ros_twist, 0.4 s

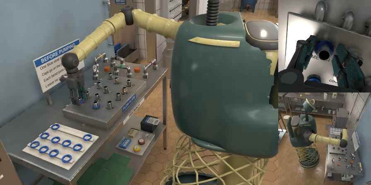R 713 -19 70, -1 -1 -100, -19 -98 1, 48. Base. Camera 51 925 750, 27 -81 -51, -96 -28 -6

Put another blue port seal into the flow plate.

twist: {linear: {x: -0.008, y: 0.013, z: 0.068}, angular: {x: 0.00, y: 0.00, z: 0.00}}
gripper: {position: 0.048}
cmd_vel: {linear: {x: 0.000, y: 0.000}, angular: {z: 0.000}}
